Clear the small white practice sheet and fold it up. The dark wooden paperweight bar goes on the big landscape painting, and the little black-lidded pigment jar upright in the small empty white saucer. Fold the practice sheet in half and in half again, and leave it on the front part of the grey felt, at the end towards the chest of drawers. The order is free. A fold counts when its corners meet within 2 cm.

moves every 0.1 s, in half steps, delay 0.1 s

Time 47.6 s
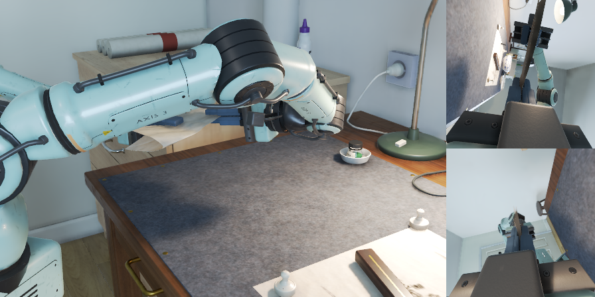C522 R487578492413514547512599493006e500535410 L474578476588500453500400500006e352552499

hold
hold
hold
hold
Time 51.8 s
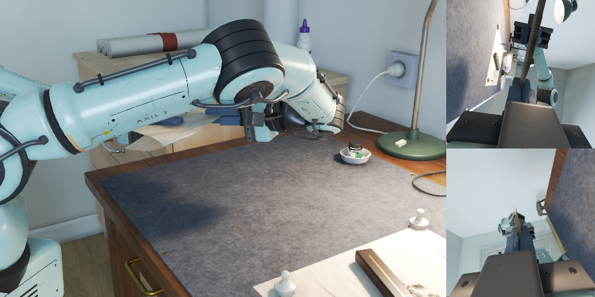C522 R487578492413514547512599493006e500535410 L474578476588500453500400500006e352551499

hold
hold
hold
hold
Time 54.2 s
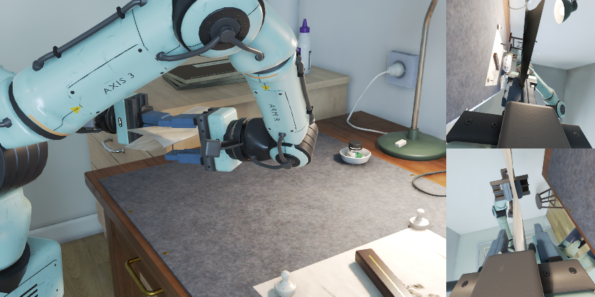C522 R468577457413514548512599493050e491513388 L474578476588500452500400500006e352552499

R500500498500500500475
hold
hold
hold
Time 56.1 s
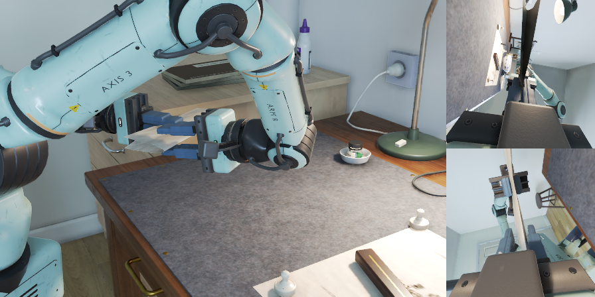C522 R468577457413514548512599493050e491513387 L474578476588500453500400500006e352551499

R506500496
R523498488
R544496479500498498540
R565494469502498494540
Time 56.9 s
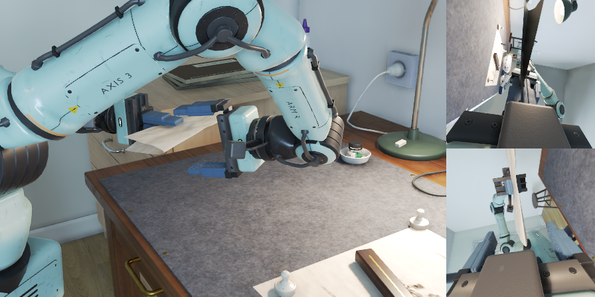C522 R479576452413522545524597498094e490511387 L474578476588500453500400500006e352552499

R528480532531468410500
R521482540529464408500
R509484543525456410500
R497488542517446415500
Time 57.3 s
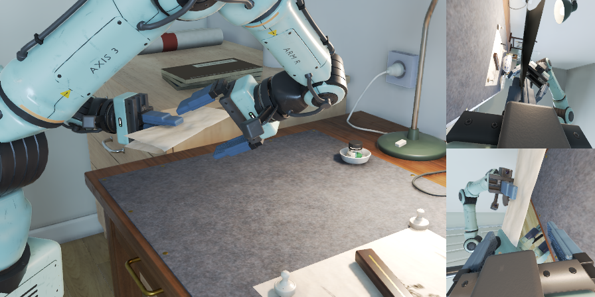C522 R484573457425554537563575520094e481499392 L474578476588500453500400500006e352552498

R485492541508436420500
R477494542502430422500
R472494546500428424500
R470492550500428424500
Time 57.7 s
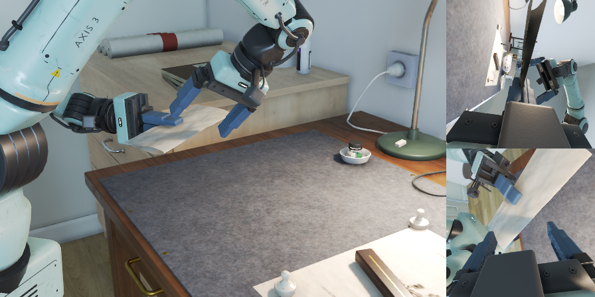C522 R481572463445581519577542548094e471491400 L474578476588500453500400500006e352552499

R470490552500428424500
R472490552498430426500
R474488548499436432500
R479490540498446444500
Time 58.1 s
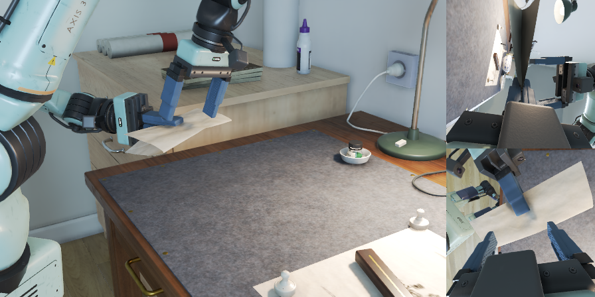C522 R477571471477597502564513575094e464487405 L474578476588500453500400500006e352552499

R486492531499460458500
R492494519500476474500
hold
hold
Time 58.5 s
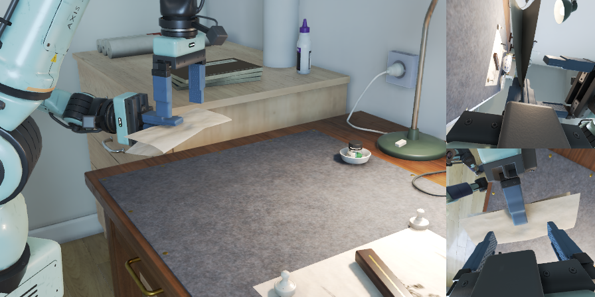C522 R474569476499600500549501587094e462486406 L474578476588500453500400500006e352552499

hold
hold
hold
hold
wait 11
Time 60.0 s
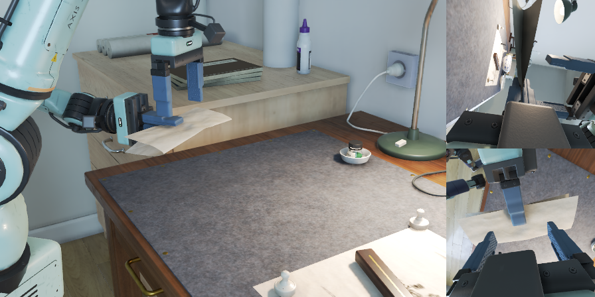C522 R474569476500600500548500588094e462486406 L474578476588500453500400500006e352552499

hold
hold
hold
hold
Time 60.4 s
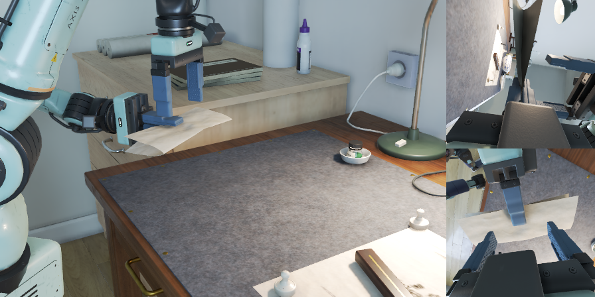C522 R474569476500600500548500588094e462486406 L474578476588500453500400500006e352552499

hold
hold
hold
hold
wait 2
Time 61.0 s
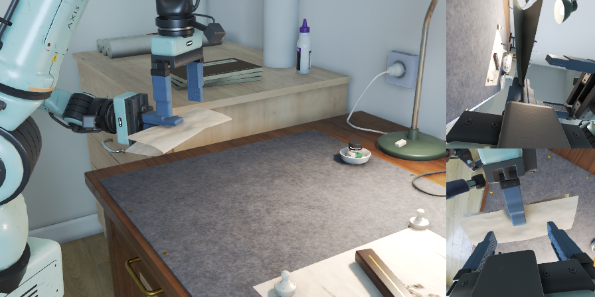C522 R474569476500600500548500588094e462486406 L474578476588500453500400500006e352552499

hold
hold
hold
hold
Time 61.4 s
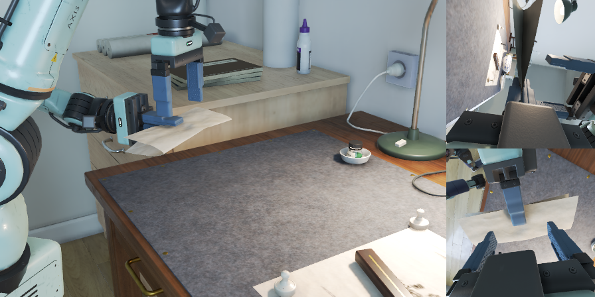C522 R474569476500600500548500588094e462486406 L474578476588500453500400500006e352552499

hold
hold
hold
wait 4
R500514500
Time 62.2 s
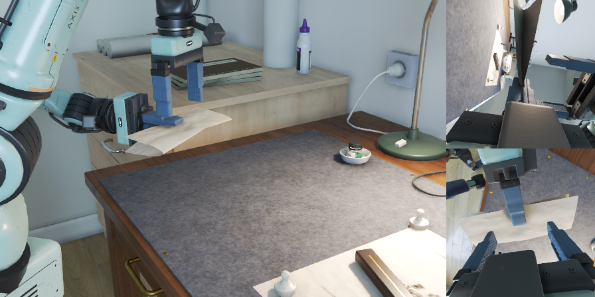C522 R474569476500600500548500588094e462486406 L474578476588500453500400500006e352552499

R498528498
R498546498
R498558498e538524507
R500566500
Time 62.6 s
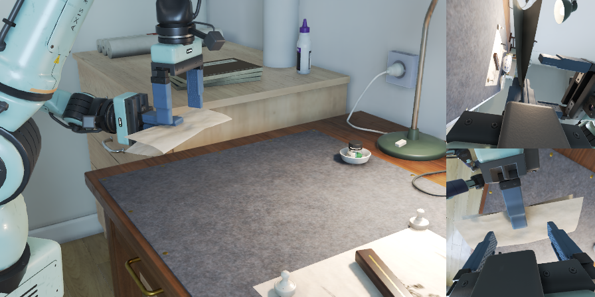C522 R474575476500600500548500588094e465488407 L474578476588500453500400500006e352552499

R500570500500500500496
R500564500
R500554500500500500490
R500542500500500500490
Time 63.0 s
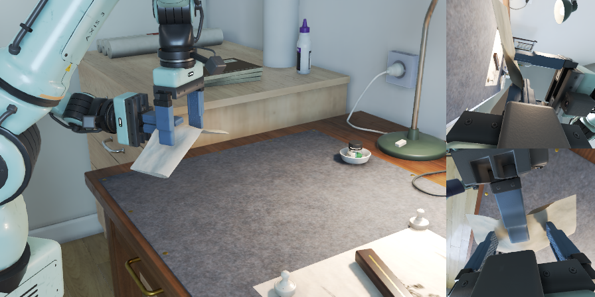C522 R474585476500600500548500588080e471493409 L474578476588500453500400500006e352552499

R500530500500500500490
R500520500500500500490
R500510500500500500490
R500506500500500500490
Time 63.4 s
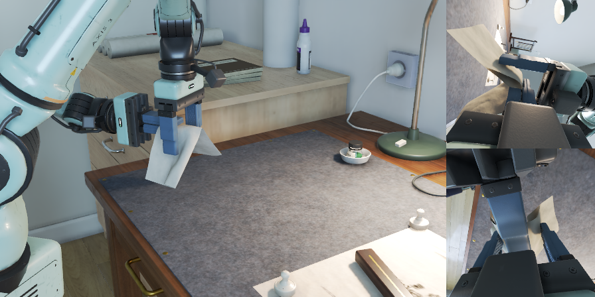C522 R474589476500600500548500588065e473495410 L474578476588500453500400500006e352552499

hold
hold
R500500500500500500490
R500500500500500500490
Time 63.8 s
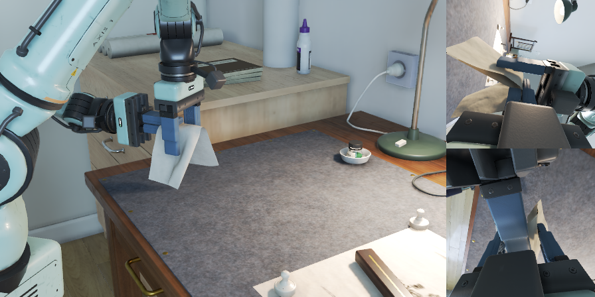C522 R474589476500600500548500588050e474495410 L474578476588500453500400500006e352552499

R500500500500500500497
hold
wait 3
R502500500500500500523
R504500498500500500539
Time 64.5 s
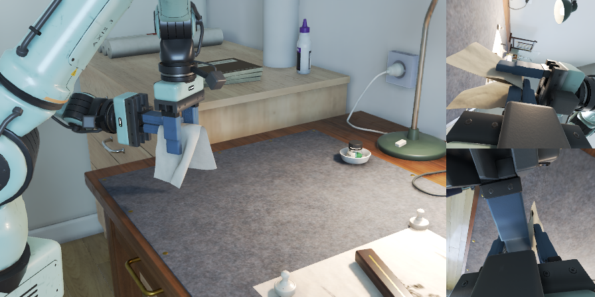C522 R474589476500600500548500588047e474495410 L474578476588500453500400500006e352552499

R510500495
R519500489
R525500486
R531500482500500500497
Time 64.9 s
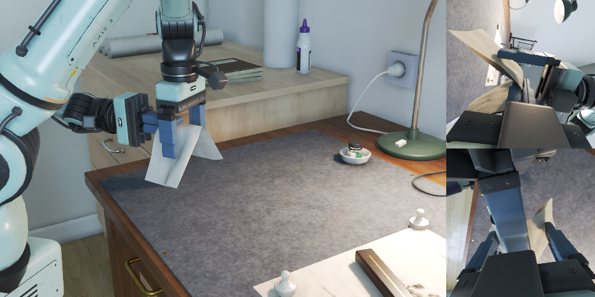C522 R476589475500600500548500588086e473494409 L474578476588500453500400500006e352552499

R527502484
R521502488
R513502493
hold
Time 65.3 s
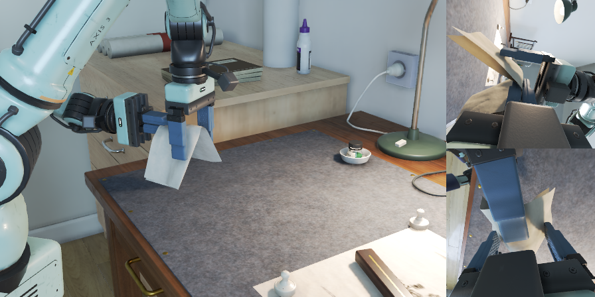C522 R480589473500600500548500588083e473494408 L474578476588500453500400500006e352552499

hold
R500502500500500500490
hold
hold
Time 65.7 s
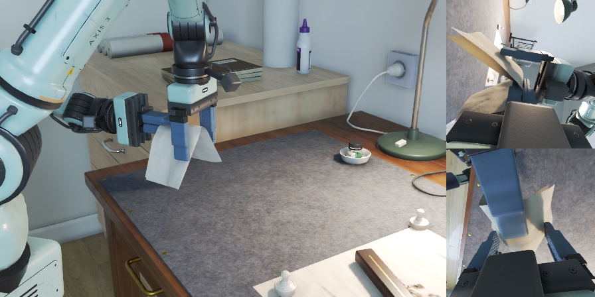C522 R480589472500600500548500588073e473494408 L474578476588500453500400500006e352552499

R500500500
R500500500500500500490
R500500500500500500490
R500500500500500500496
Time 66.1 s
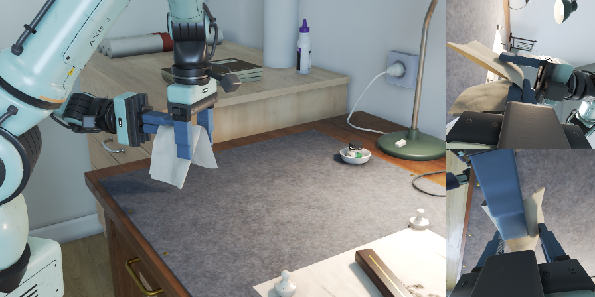C522 R480589472500600500548500588063e473494408 L474578476588500453500400500006e352552499

hold
R500500500500500500490
hold
R500500500500500500497
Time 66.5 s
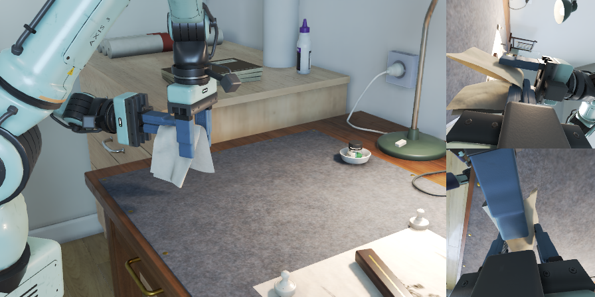C522 R480589472500600500548500588049e473494408 L474578476588500453500400500006e352552499

hold
R500500500500500500490
R500500500500500500490
hold
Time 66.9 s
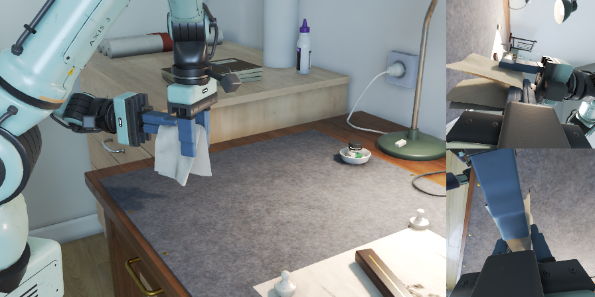C522 R480589472500600500548500588036e473494408 L474578476588499453500400500006e352552499

hold
hold
R500500500500500500492
hold
hold
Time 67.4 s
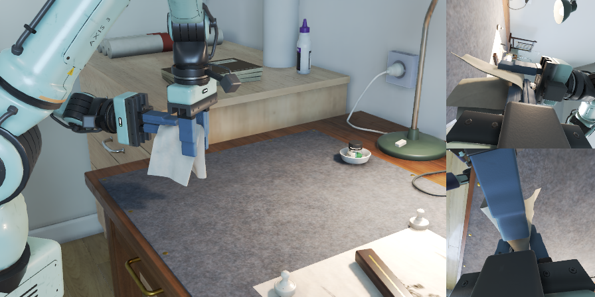C522 R480589472500600499548501588030e473494408 L474578476588499453499400500006e352552499

hold
R502498500502500500490
R502498500500500500490
hold
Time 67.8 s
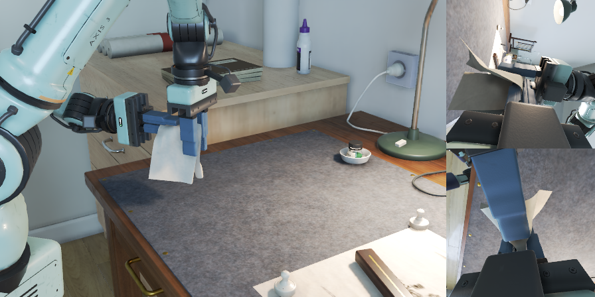C522 R480589472500600500548500588021e473494408 L474578476588499453499400500006e352552499

R502498500500500500500 L498502500
R502498500500500500490 L496502502500502502514
L490502505
R502498500500500500492 L481502511
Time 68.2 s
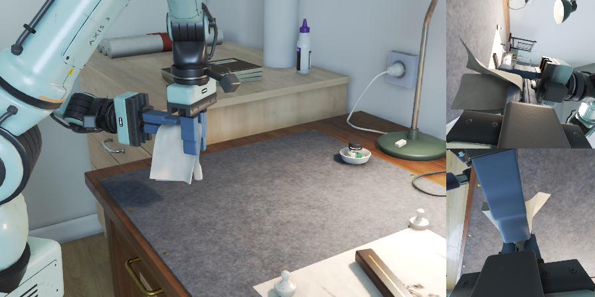C522 R480590472500600500548500588014e473494408 L474577476588499452499400501020e352551499

R504496500500500500493 L471508518502500502500
R506498498500502500495 L458510527
R508498497500502500495 L445512534
R514498495500502498495 L435512541
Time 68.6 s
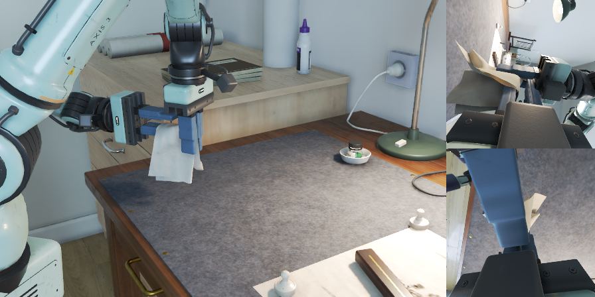C522 R478589473500600500547500588008e473494408 L471577477588499452499400501020e350551499

L428510545
L440498529502500504500
L448492520505500510500
L444482520511500519500
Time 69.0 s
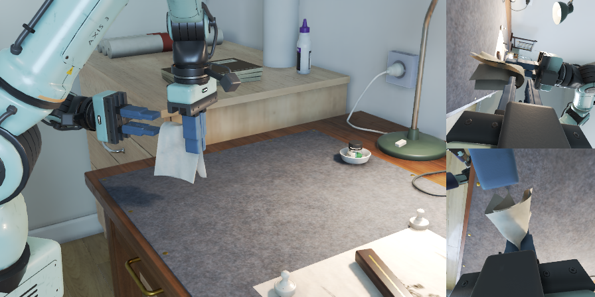C522 R481589472501600500548500588007e473494408 L460578483588501453501400499020e341547499

L432472519516500529500
L416464524519500536500
L406458525523500542500
L402456525523500544500
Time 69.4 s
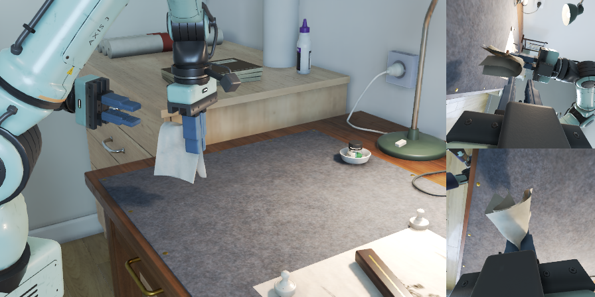C522 R480589472500600500548500588007e473494408 L449574487586520454518402490020e334528494

L400456524525502544500
L408460523521502540500
L422466520517502533500
L445474514512500525500
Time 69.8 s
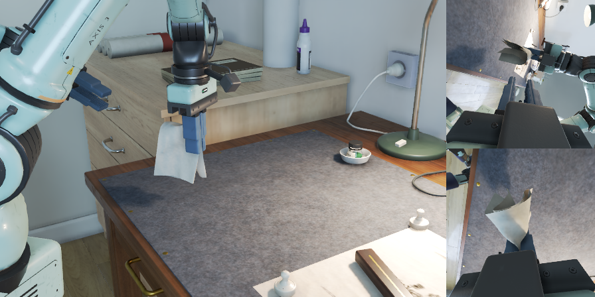C522 R480589472500600500548500588007e473494408 L434567490579544457538410479020e330508483

hold
hold
L496498502
hold
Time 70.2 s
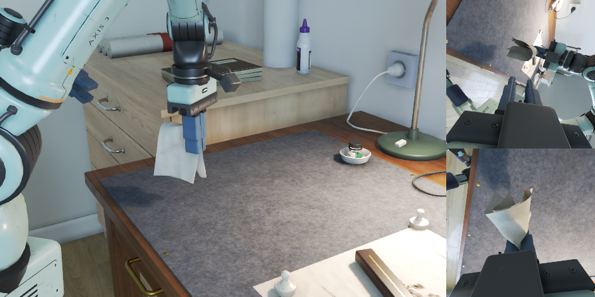C522 R480589472500600500548500588007e473494408 L430565491576550459544413477020e329503479

hold
L500500500
L504502498496498502540
L510506495484496505540
L521510492467490510540
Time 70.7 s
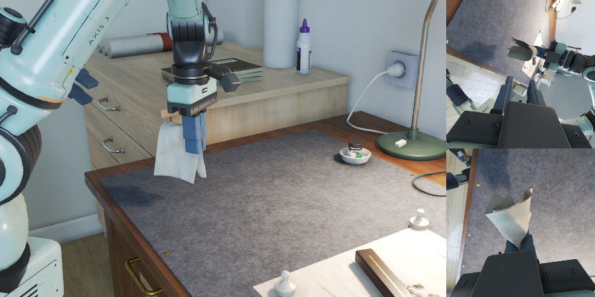C522 R480589472500600500548500588007e473494408 L431566491576550458545413479059e329503479

L533516487447482516535
L543520483430476521500
L550524480418474524500
L554526480414472525500
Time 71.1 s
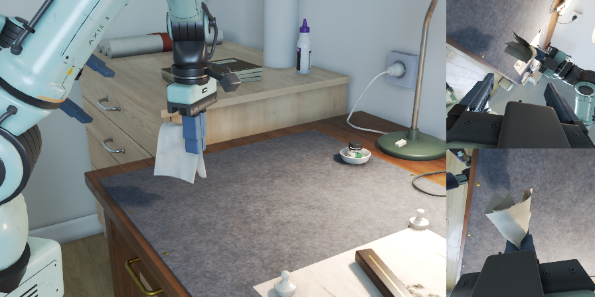C522 R480589472500600500548500588007e473494408 L436568489577542452553416512094e334508484

L556524480412470525500
L556524480412470527500
L556524480410470527500
L556526482410470527500
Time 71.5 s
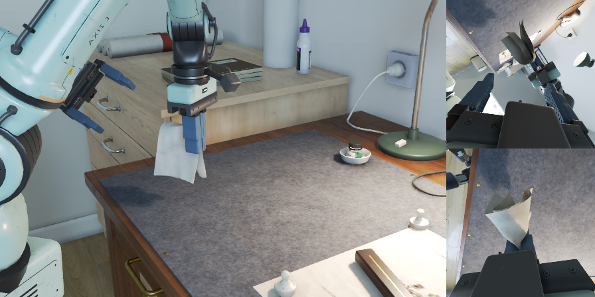C522 R480589472501600500548500588007e473494408 L445572486580529447558440555094e341516489

L557526484410470525500
L555524486414470525500
L551520486418472524500
L552518482434478519500
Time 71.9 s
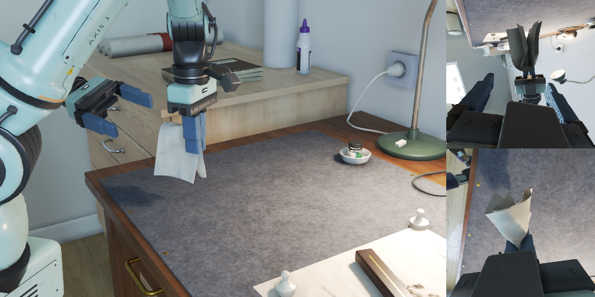C522 R480589472500600500548500588007e473494408 L453576483585515450552481583094e346524493

L560518475457486513500
L569518467
L577516462
L575512462
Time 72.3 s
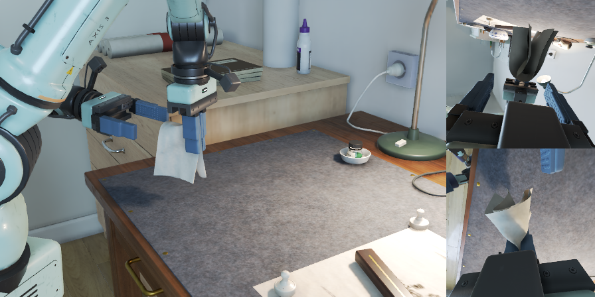C522 R480589472501600500548500588007e473494408 L463578479587510452548500588094e352529494

L569512463
L552508472
hold
L515502493
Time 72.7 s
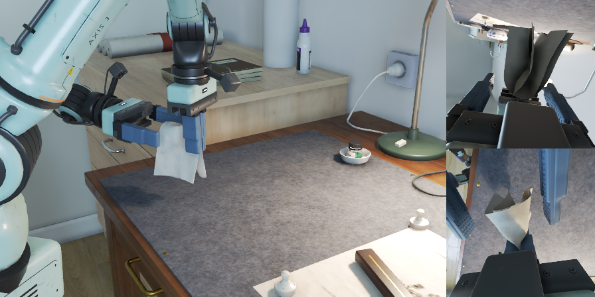C522 R480589472500600500548500588007e473494408 L472580474587511452548500588094e359533494

hold
hold
hold
L502506502500500500486
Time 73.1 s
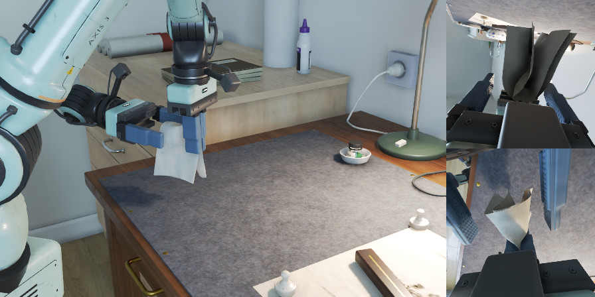C522 R480589472500600500548500588007e473494408 L473580474587511453548500588094e359533494

L504510504500500500471
L504512506
L503508508500500500485
L503504508
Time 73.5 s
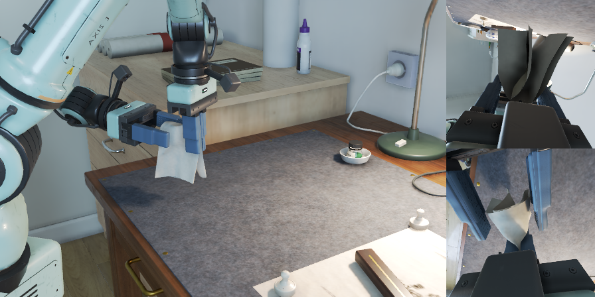C522 R480589472500600500548500588007e473494408 L473581475587511452548500588050e360534494

L503498508500500500490
L504496506500500500490
L502492502500500500490
L500490500500500500490
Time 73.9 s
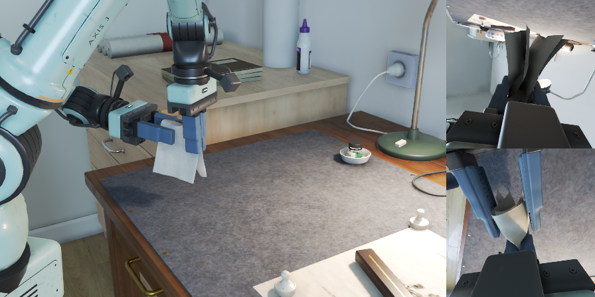C522 R480589472500600500548500588007e473494408 L474581476587511452548500588032e361534494

L500490500500500500492
hold
hold
hold
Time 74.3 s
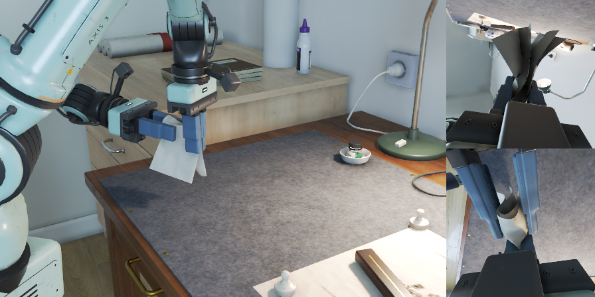C522 R481589472500600500548500588006e473493408 L474580476587511453548500588027e360533494

L500498500500500500490
L500498500500500500490
L500498498500500500493
hold
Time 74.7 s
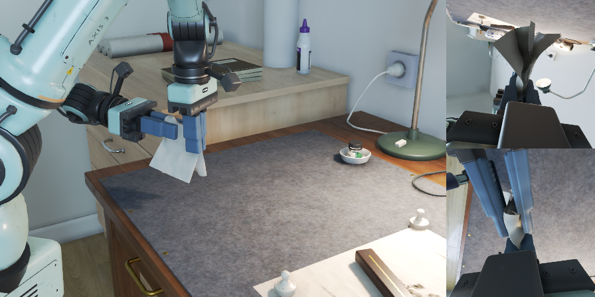C522 R481589472500600500548500588006e473493407 L474580476587511453548500588014e360533494

L502498496500500498493
L502498498500500498493
hold
hold
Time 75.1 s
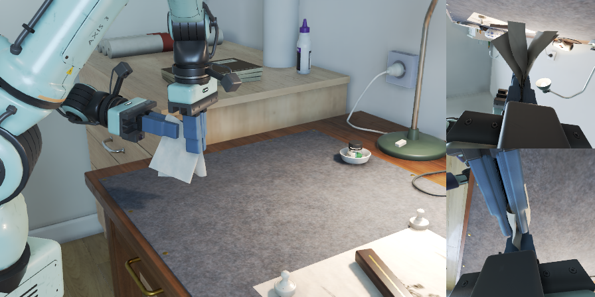C522 R481589472500600500548500588006e473493407 L474580476588511453547500588007e360533494

hold
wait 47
L502498496500500500533
hold
L502500498
